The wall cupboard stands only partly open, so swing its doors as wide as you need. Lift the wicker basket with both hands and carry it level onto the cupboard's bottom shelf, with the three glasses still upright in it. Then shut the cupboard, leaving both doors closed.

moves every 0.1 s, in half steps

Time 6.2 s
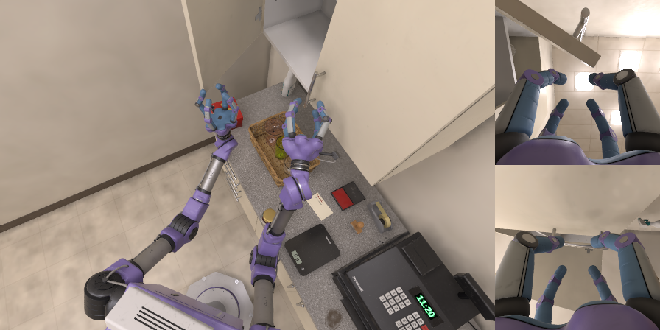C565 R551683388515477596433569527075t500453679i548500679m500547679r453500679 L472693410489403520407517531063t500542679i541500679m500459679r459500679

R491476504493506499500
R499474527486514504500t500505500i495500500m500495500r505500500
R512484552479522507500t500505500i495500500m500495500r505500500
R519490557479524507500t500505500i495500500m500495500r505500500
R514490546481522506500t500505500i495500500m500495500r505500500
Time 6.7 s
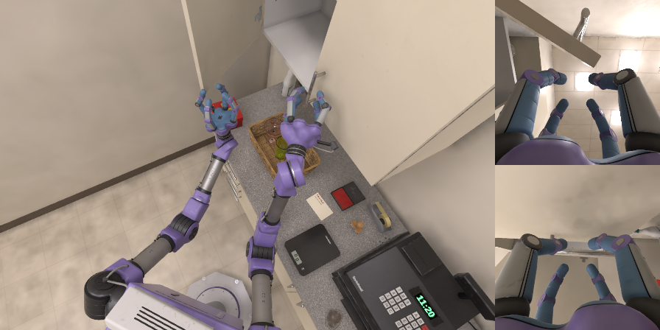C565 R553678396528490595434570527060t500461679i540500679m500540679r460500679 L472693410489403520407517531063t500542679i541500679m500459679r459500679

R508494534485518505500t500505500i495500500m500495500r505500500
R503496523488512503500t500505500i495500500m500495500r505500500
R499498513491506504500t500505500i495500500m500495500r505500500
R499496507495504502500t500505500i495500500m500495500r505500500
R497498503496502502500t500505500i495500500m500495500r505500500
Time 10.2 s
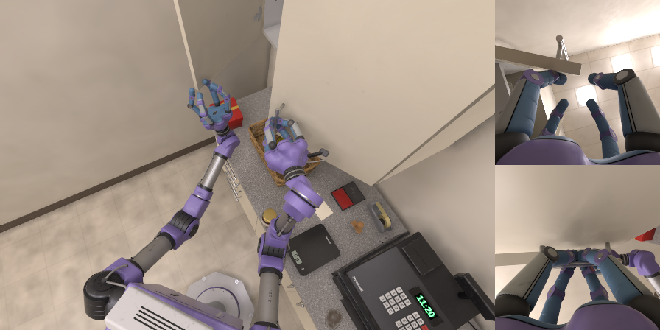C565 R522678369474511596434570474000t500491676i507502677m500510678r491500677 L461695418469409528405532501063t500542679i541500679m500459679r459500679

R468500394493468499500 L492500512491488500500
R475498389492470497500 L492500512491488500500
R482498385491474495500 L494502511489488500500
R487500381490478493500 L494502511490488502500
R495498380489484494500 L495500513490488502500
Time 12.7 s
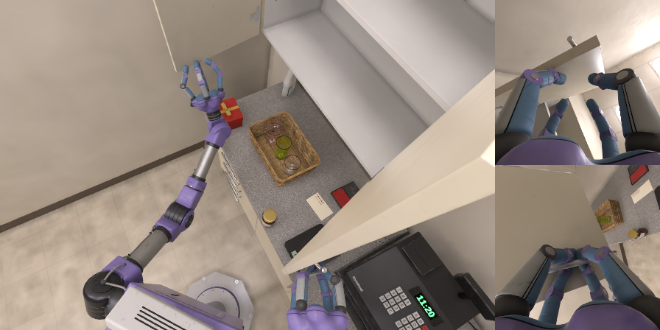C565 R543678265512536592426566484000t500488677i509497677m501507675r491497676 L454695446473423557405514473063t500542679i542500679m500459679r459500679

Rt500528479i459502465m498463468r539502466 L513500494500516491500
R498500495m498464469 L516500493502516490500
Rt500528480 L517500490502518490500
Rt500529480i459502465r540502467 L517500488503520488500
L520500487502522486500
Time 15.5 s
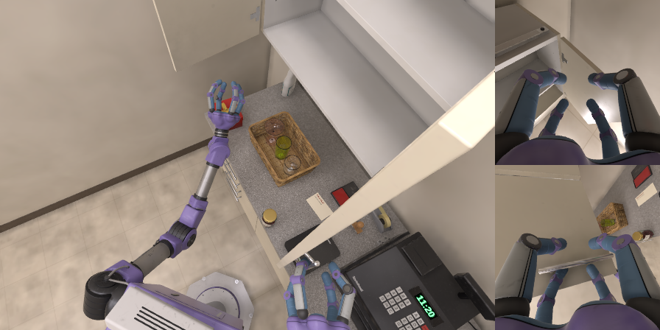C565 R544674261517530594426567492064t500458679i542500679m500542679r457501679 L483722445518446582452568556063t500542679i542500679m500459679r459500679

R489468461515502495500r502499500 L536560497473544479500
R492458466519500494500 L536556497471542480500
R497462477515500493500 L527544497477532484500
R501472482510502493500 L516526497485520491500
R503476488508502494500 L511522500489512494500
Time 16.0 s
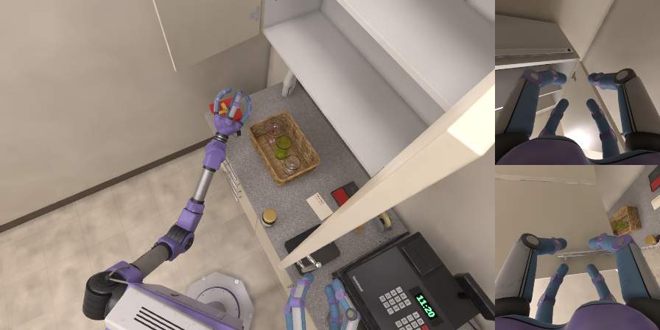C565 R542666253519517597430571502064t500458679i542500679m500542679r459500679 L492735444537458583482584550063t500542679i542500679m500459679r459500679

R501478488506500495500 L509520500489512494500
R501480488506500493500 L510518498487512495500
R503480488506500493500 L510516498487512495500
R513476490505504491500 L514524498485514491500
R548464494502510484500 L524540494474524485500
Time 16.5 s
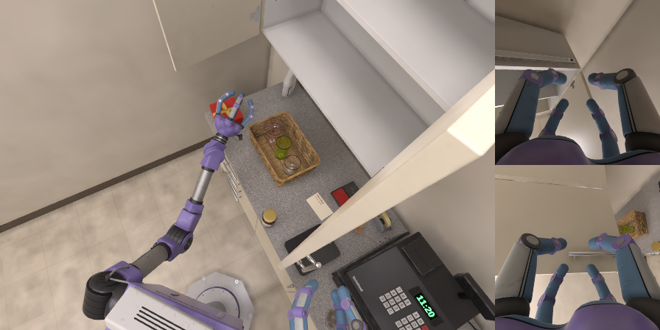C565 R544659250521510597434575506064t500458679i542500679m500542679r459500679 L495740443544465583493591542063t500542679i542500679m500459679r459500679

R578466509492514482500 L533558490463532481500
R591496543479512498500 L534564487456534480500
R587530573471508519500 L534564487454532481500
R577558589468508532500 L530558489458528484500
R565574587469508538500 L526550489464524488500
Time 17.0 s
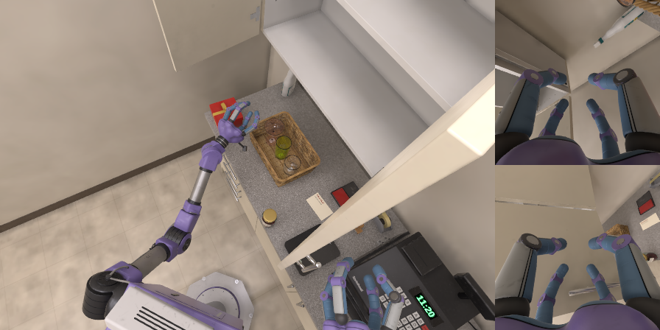C565 R565662262527529592431572497064t500458679i542500679m500542679r459500679 L504757440562486577516599505063t500542679i542500679m500459679r459500679

R558584581468510541500 L517538490472518491500
R556592576469512542500 L510526493480512494500
R551600571469516542500 L505512496
R548608564468518541500 L502502499497502499500
R545612557470520540500
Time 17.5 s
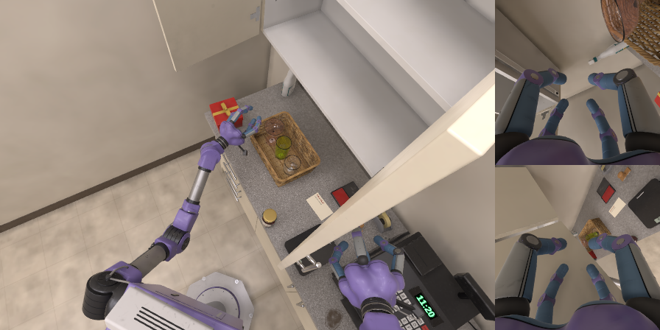C565 R579687281519562576409540490064t500458679i542500679m500542679r459500679 L507763438568494573521597488063t500542679i542500679m500459679r459500679

R542618549470520540500
R535620544470522540500
R528624542470524540500
R515626544471524539500
R505624541475524542500
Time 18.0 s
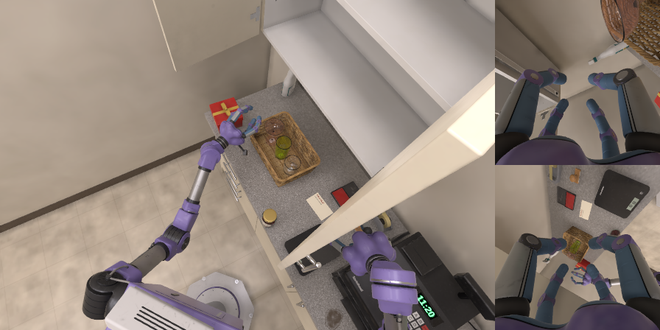C565 R586719293505584554400504504064t500458679i542500679m500542679r459500679 L507763438568494573521597488063t500542679i542500679m500459679r459500679

R490620546480524544500
R480616553483526545500
R465608559485528546500
R456600563489532549500
R450588564491536548500
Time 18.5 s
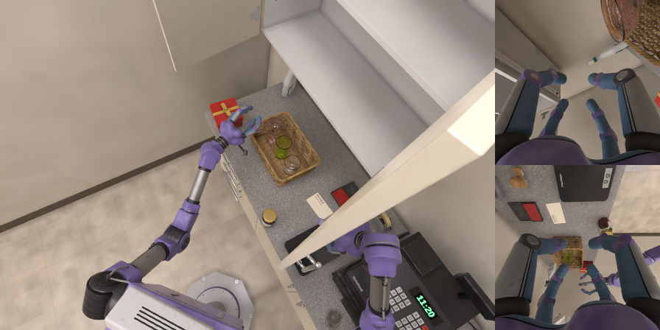C565 R579749307480588543411465530064t500458679i542500679m500542679r459500679 L507763438568494573521597488063t500542679i542500679m500459679r459500679

R447578563492536547500
R443568565493536547500
R443560563493538547500
R442554561492538545500
R445548557491536543500
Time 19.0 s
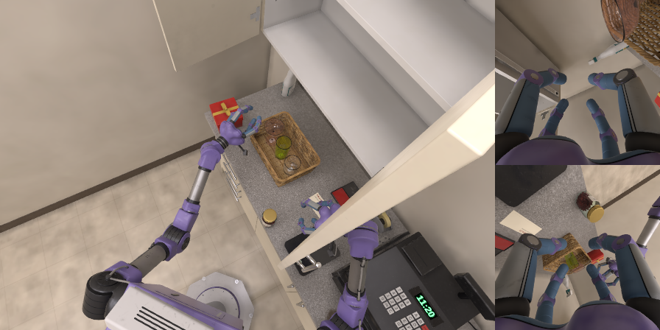C565 R563767324458578546448438559064t500458679i542500679m500542679r459500679 L507763438568494573521597488063t500542679i542500679m500459679r459500679

R451540552491532539500
R459530545492528532500
R469522534495522524500
R478516521497514517500
R490506511500506509500
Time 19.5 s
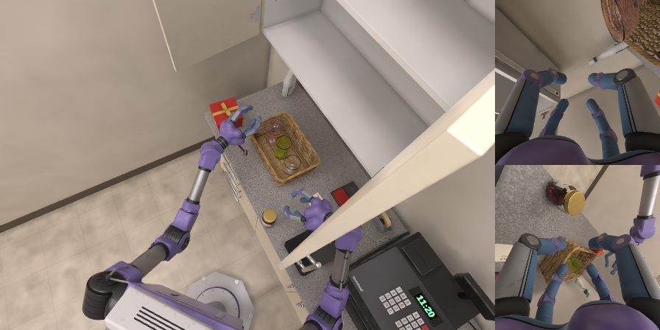C565 R553775334449569552481433571064t500458679i542500679m500542679r459500679 L507763438568494573521597488063t500542679i542500679m500459679r459500679

hold
R500500500
R499500498500500500500
hold
R500500500
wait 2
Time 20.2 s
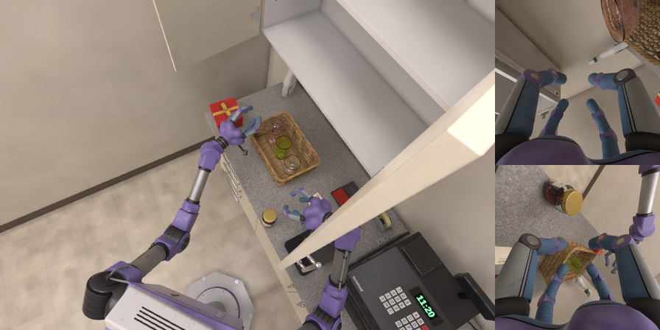C565 R553775335449568552482432571064t500458679i542500679m500542679r459500679 L507763438568494573521597488063t500542679i542500679m500459679r459500679

L503502501
hold
hold
hold
R491506510499508507500 L502504499497500499500
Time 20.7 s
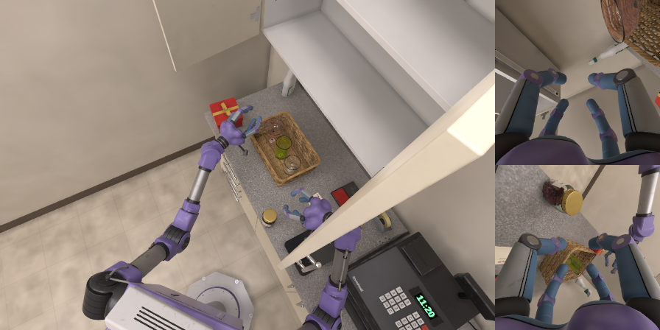C565 R553775335449568552483432572064t500458679i542500679m500542679r459500679 L507763438568494573521597488063t500542679i542500679m500459679r459500679

R481512522496514515500 L503506497495502498500
R469520534493522523500 L503508497495502498500
R463522540490528531500 L504508498495502498500
R456526548488532536500 L505508498495502498500
R451530552486536541500 L505506498493502499500
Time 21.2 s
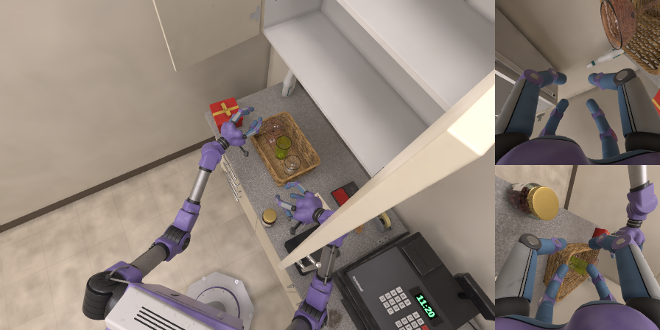C565 R543780346445559559518439577064t500458679i542500679m500542679r459500679 L509765438569496572523596483063t500542679i542500679m500459679r459500679

R450532555485538544500 L504506498
R452532554483538545500 L503506497496502500500
R455532555483538545500 L505508496495502498500
R455530555485538546500 L504508498493502499500
R460530553485538544500 L504506498493502499500
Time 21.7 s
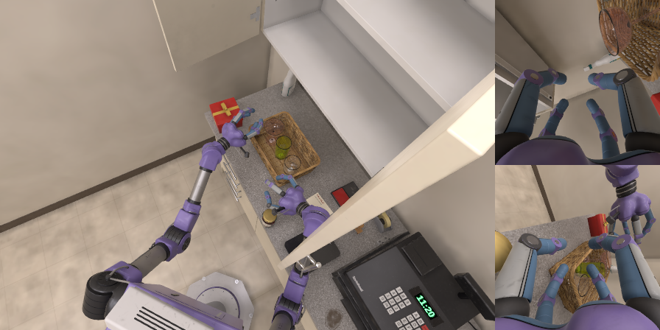C565 R531788360445546570564469571064t500458679i542500679m500542679r459500679 L510767437570500571524594477063t500542679i542500679m500459679r459500679

R464528553486538541500 L503506497495502498500
R472526550488538538500 L503508497495502498500
R481524546492536532500 L505508498495502498500
R494520540496534519500 L505506498495502498500
R504516533500530509500 L505506498493502499500
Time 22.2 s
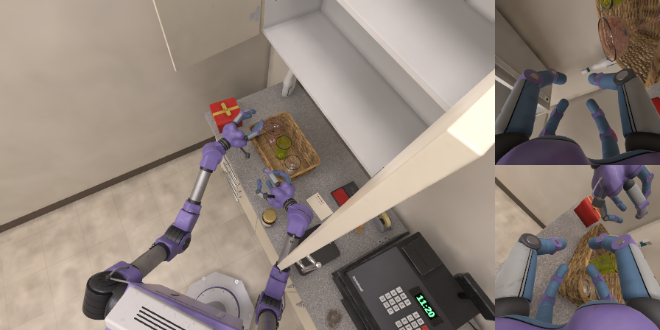C565 R526794373457539582588495548064t500458679i542500679m500542679r459500679 L511769436571502570525593472063t500542679i542500679m500459679r459500679

R513508525502526499500 L503506497493502499500
R522506519504524494500 L503506497495502498500
R524504515503522492500 L503508497495500498500
R525504511503520492500 L504508498495500498500
R523502507503516492500 L505506498495502498500
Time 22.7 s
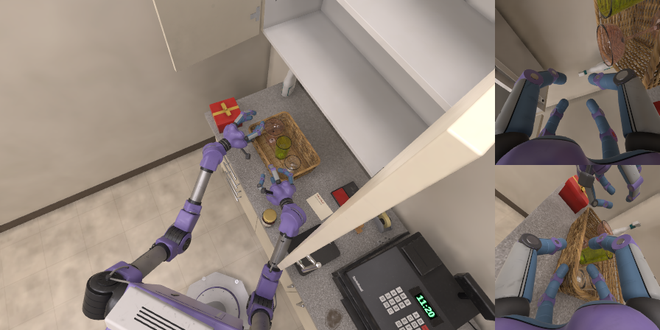C565 R532796378476538589595490530064t500458679i542500679m500542679r459500679 L512771435572504569526591467063t500542679i542500679m500459679r459500679

R518502505503512492500 L504504498496502500500
R514502502501508493500 L502504499
R512502501500506496500r499503500 L502502499497500499500
L502502499
Rr498506500
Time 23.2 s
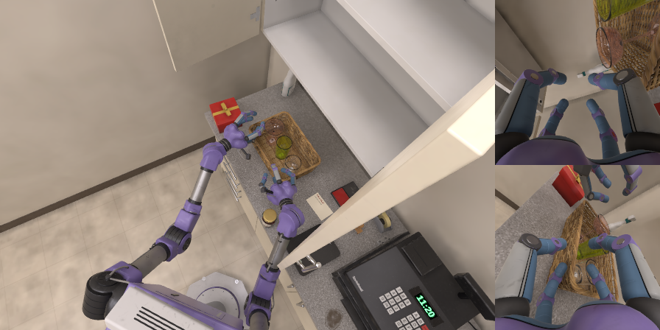C565 R535796378482538591596487525064t500458679i542500679m500542679r459496679 L512772435572506569527590464063t500542679i542500679m500459679r459500679

R503500501r498507500
R503500501501500497500
Rr498508500
Rr498509501
R503500501
R507502501500502496500r498509501 L500502500
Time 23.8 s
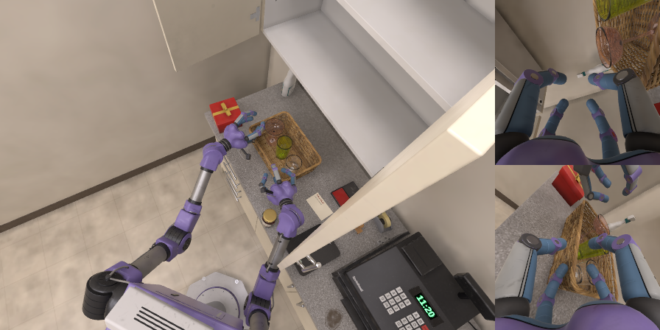C565 R535796378482538591596486525064t500458679i542500679m500542679r459499679 L512772435572506569527590464063t500542679i542500679m500459679r459500679

R512502503499504494500 L502502499498500501500
R519502503500506491500 L502504499
R526504504501506487500r497507501 L504504498497500499500
R536506506500510480500 L504506498495502498500
R545508508500512476500 L505506498493502499500
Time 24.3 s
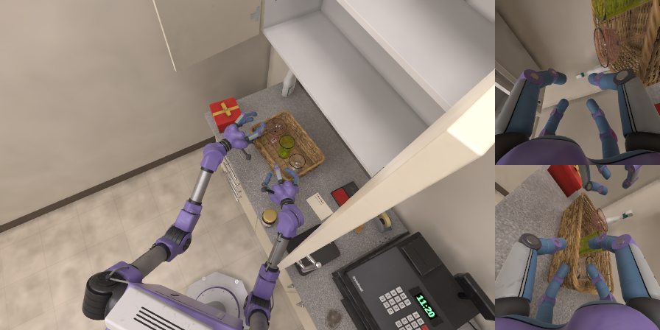C565 R541796379491540591595477519064t500458679i542500679m500542679r460501678 L513773434573507568527589462063t500542679i542500679m500459679r459500679

R553508511500512471500r496506501 L504506498493502499500
R560508513500512470500r496505501 L505508496495500498500
R562508516498512470500r495505501 L504508498495500498500
R562506521498510470500r495504501 L505508498495502498500
R563506523498510470500 L505506498493502499500
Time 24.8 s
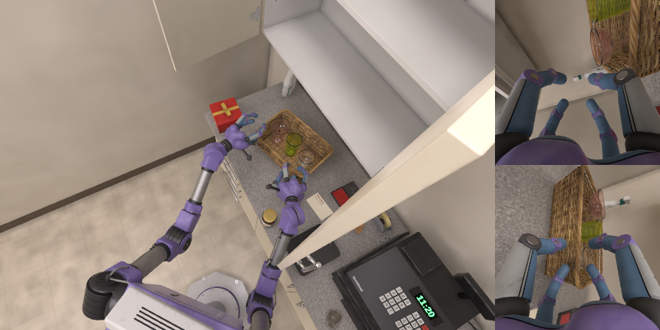C565 R556798382510541591588454511064t500458679i542500679m500542679r459502678 L514774434574509567528586457063t500542679i542500679m500459679r459500679

R562506525499508472500r495503502 L503508497493500499500
R557506525499506474500r496502502 L503506497495500498500
R555506526498506477500 L505508498495502498500
R549506526499506478500r497501501 L505506498495502498500
R541504523498504481500 L504506498494500501500
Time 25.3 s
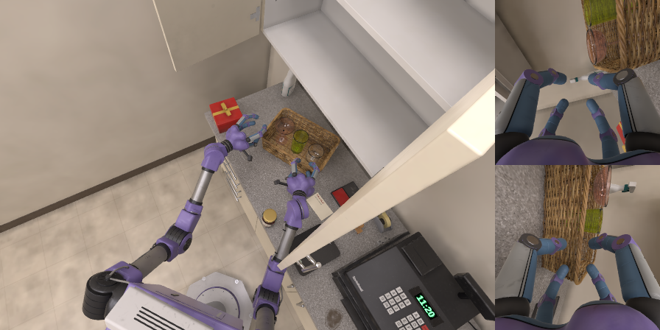C565 R571800389525539589576436507064t500458679i542500679m500542679r457502679 L515776433574512566529583452063t500542679i542500679m500459679r459500679

R523500507499506494500r498501501 L503506497494500501500
R509494491499508507500r498501501 L505506496495500498500
R494492476498510516500r499501501 L505508496495502498500
R489484465498514521500r502498500 L504508498493502499500
R505466458494520516500r503498499 L504506498493500499500
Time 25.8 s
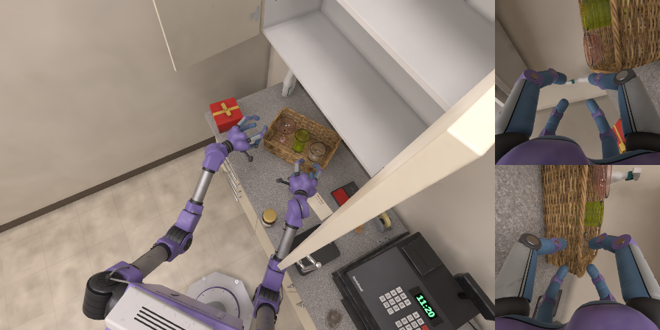C565 R574798385529542586580440502064t500458679i542500679m500542679r455502680 L516778432575515564529580447063t500542679i542500679m500459679r459500679

R531446458490524507500r503498499 L503506497495500498500
R555440471488522492500 L505508496495500498500
R565444489487518482500 L503508497493500499500
R559456500488512479500 L505506498493500499500
R545468502490508483500 L504506498495500498500
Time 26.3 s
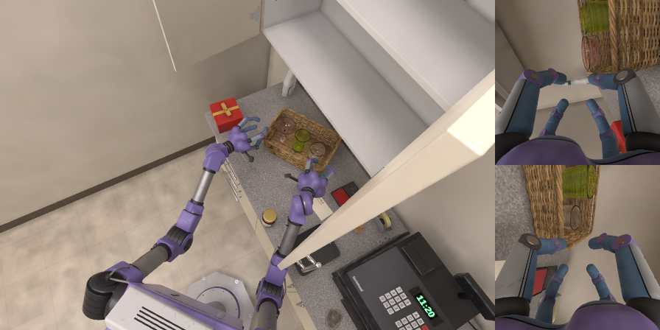C565 R587785379546546576576435494064t500458679i542500679m500542679r458500679 L517780431575518564531576443063t500542679i542500679m500459679r459500679

R524482500 L503506497496502500500
R508494499498502496500 L503508497494502501500
L503506497493500499500
L503506497493500499500
L504506498495500498500
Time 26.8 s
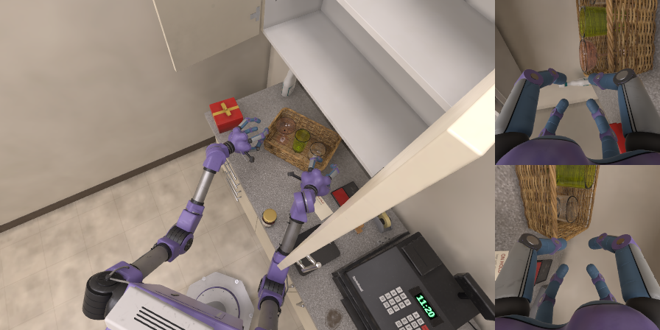C565 R590783379549546574573431494064t500458679i542500679m500542679r458500679 L518782430576520562531573439063t500542679i542500679m500459679r459500679

L504506498495500498500
hold
hold
hold
Lt500522501m500499500r499500500
Lt500530504
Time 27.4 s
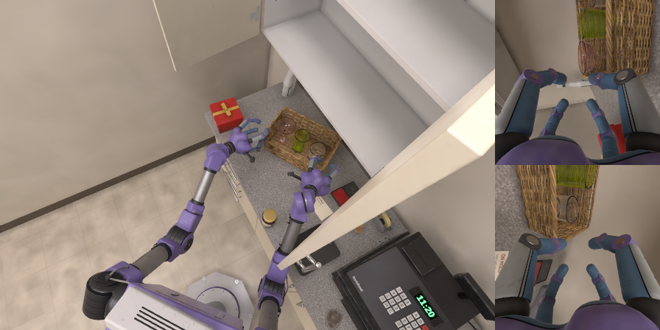C565 R590783379549546574573431494064t500458679i542500679m500542679r458500679 L518783430576521562532571437068t500546680i542500679m500459679r459500679

Lt500530502
Lt500529499
Lt500525498
Lt500518499
Lt500512499
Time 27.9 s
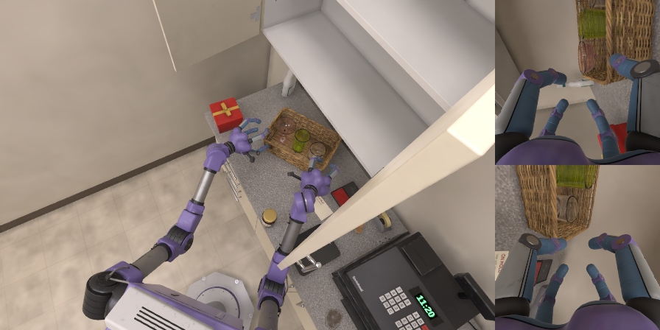C565 R590783379549546574573431494064t500458679i542500679m500542679r458500679 L518783430576521562532571437114t500592681i542500679m500458679r458500679

Lt500510499
Lt500510499
Lt500509499
Lt500509499
Lt500509498
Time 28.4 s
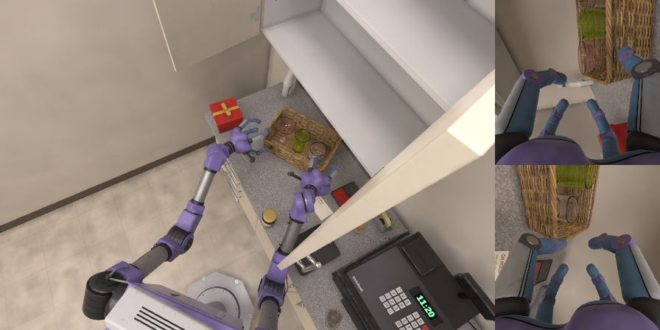C565 R590783379549546574573431494064t500458679i542500679m500542679r458500679 L518783430576521562532571437130t500607679i542500679m500458679r458500679

Lt500509497
Rt500478501m500501500 Lt500510497
Rt500470504
Rt500470503
Rt500471499
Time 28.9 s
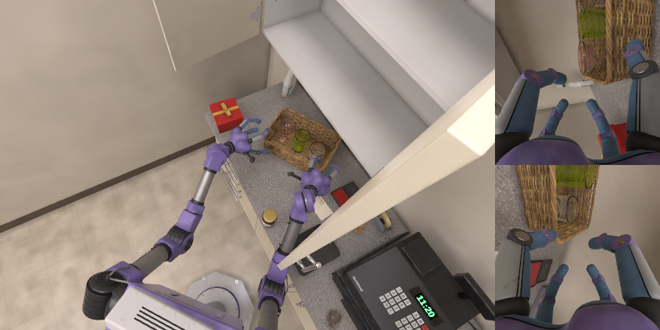C565 R590783379549546574573431494092t500431682i542500679m500542679r458500679 L518783430576521562532571437143t500620676i542500679m500458679r458500679

Rt500475498
Rt500481498
Rt500488499
Rt500490499
Rt500491499
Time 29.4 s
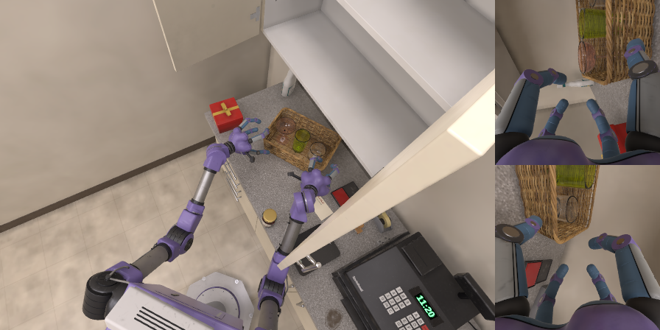C565 R590783379549546574573431494121t500402680i542500679m500542679r458500679 L518783430576521562532571437143t500620676i542500679m500458679r458500679

Rt500492499
Rt500492499
Rt500492499
Rt500492498
R501502502t500491497 L500502500
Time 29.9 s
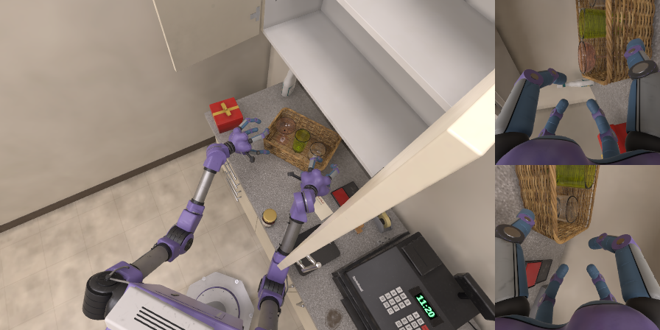C565 R590783379549546574573431494135t500388678i542500679m500542679r458500679 L518783430576521562532571437143t500620676i542500679m500458679r458500679

R507510506t500492497 L501512497
R515522513500498500500t500494498 L505524496500498500500
R522538521500496500500 L510540502500496500500
R525552526500496500500 L513550510500494500500
R524560529502496499500 L517560519500494500500
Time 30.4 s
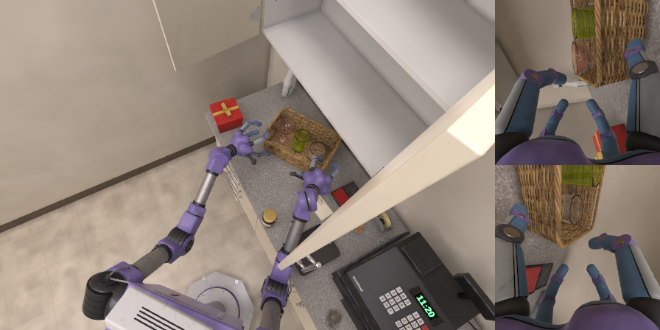C565 R594790383548546575573432496143t500380675i542500679m500542679r458500679 L520790431574521563533571438143t500620676i542500679m500458679r458500679

R519560529502496499500 L519562522500496500500
R517556523500496500500 L516556521500496500500
R513548518500496500500 L510546517
R508536512 L508534512
R503526507 L504528509
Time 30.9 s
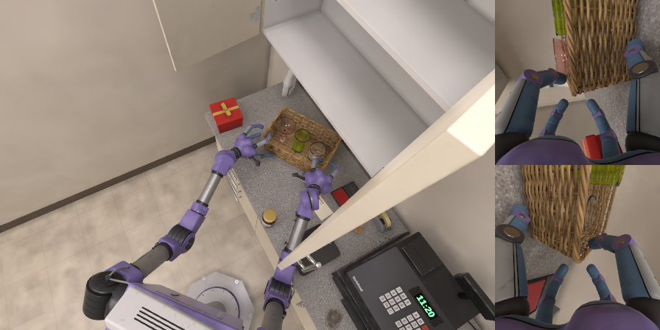C565 R598804389546546576573431498143t500380675i542500679m500542679r458500679 L524804436573521566535571439143t500620676i542500679m500458679r458500679

R502514504 L502516504
hold
hold
hold
Li492500501m500508501r508500501
hold
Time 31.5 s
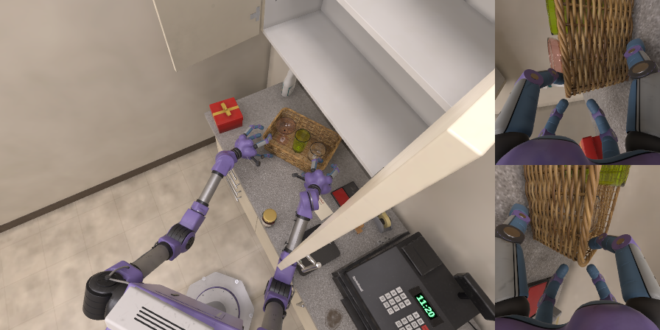C565 R598806389546546576573431498143t500380675i542500679m500542679r458500679 L524806436573521566535571439142t500620676i541500679m500459679r459500679

Li483500493m500517493r517500493
Li483500493m500518493r518500493
Li483500492m500517492r517500492
Li485500493m500515493r515500493
Li486500492m500514492r514500492
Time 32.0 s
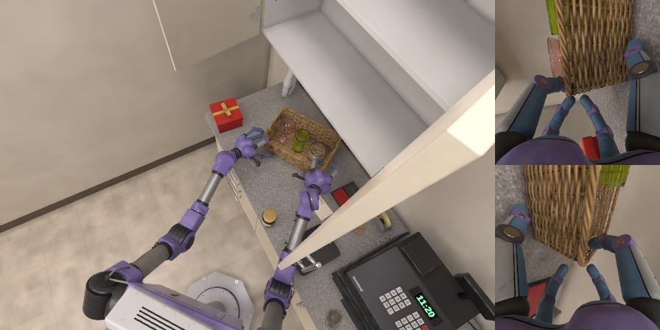C565 R598806389546546576573431498143t500380675i542500679m500542679r458500679 L524806436573521566535571439119t500620676i519500672m499481672r483500671

Li485500491m501515490r513500492
Li485499490m504515490r512500494
Lm506515489r512500493
Lm508515489
Lm508514489
L501502497500500500500
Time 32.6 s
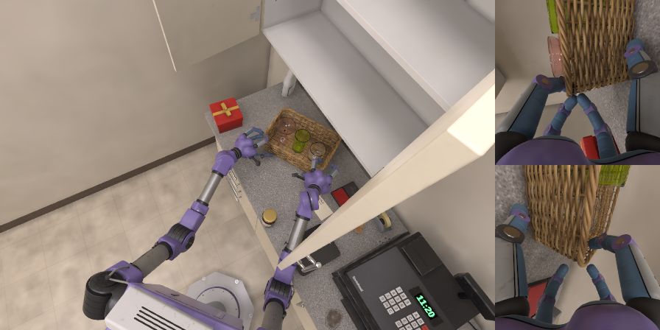C565 R598806389546546576573431498143t500380675i542500679m500542679r458500679 L523805437572521566535571439113t500620676i518503671m499487668r490501668

hold
hold
Rt500511503i492500501m500492501r508500501
Ri490500499m500490500r512500498
Rt500512503i482500493m500483493r517500493
Rt500514502i483500493m500483493r517500493
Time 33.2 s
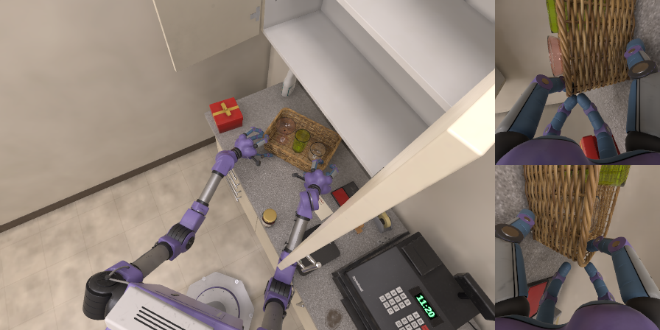C565 R598806389546546576573431498122t500391678i532500678m500533678r469500677 L523805437572521566535571439113t500620676i518503671m499487668r490501668

Rt500514501i483500492m500483492r517500492
Rt500515500i485500493m500486493r514500493
Rt500518500i486500493m500486493r514500493
Rt500521499i486500492m501486492r513500493
Rt500525499i486501491m503486492r512500494
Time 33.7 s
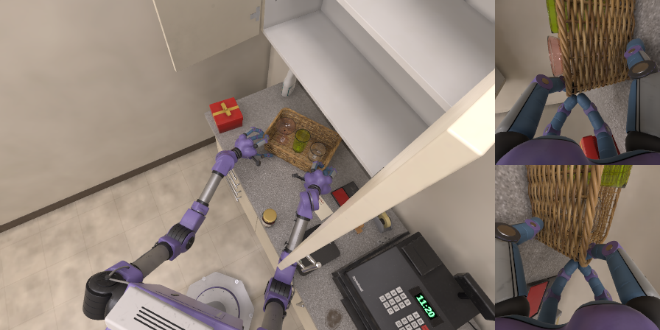C565 R598806389545547576573432499087t500408678i515499670m498515670r489501668 L524805437572521566535571439113t500620676i518503671m499488668r490501668

Rt500528497m505487491r513499492 L501502497
Rt500527499i486502490
Rt500523502
Rt500514506r510498493
Lt500492502
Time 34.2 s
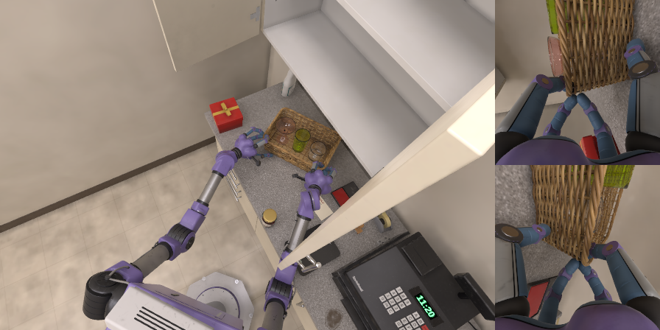C565 R598806389544548576574432501073t500422679i516500671m498515670r491500668 L524805437572521566535571439113t500620676i518503671m499488668r491501668

hold
Lt500491502
Lt500487502
Lt500487501
Lt500488500
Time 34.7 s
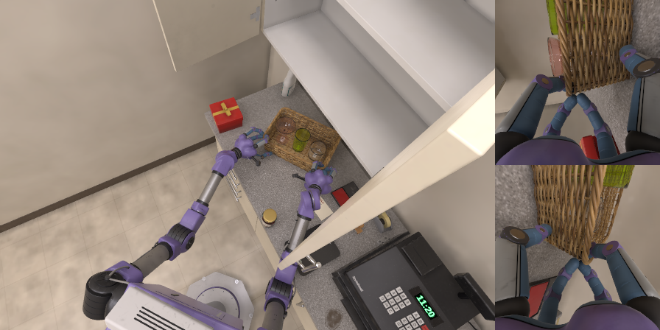C565 R598806389544548576574433501072t500423682i517499671m498514670r492500668 L524805436572521566535571439100t500607678i518503671m499487668r491501668

hold
hold
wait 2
R503486503 L504492498
R503476503 L504482498
R496464500 L496472495
